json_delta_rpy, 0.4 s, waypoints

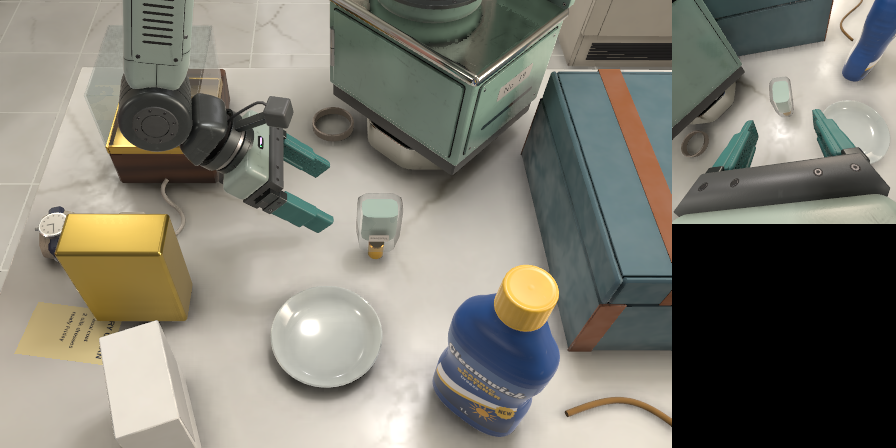R 301 61 141, -54 49 -68, 67 74 0, 77. Camera 633 418 738, -42 -41 -81, -71 71 1

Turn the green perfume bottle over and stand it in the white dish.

{"arm": {"position": {"x": -44.5, "y": 37.4, "z": -63.7}, "rotation": {"roll": 2.1, "pitch": 2.1, "yaw": -2.9}}}
